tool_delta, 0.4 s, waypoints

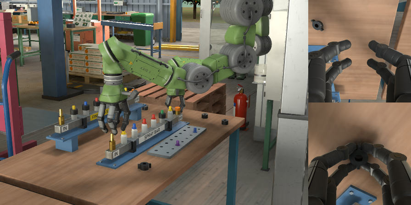R 113 611 2122, 0 100 0, 99 0 13, 7, tips 19 -13 146, 18 11 146, -18 9 147, -18 -12 146. L -129 429 1301, 0 100 0, -50 0 -87, 28, tips 18 22 147, 18 -22 146, -18 -22 147, -18 22 147. Base. Camera 633, 0 26 97, 100 0 0

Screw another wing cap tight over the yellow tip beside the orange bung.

R436453444500500473493t500507497i500490496m500487494r500512495 L500500500500500500501t500501500i500501500m500500499r500500499 B500500500
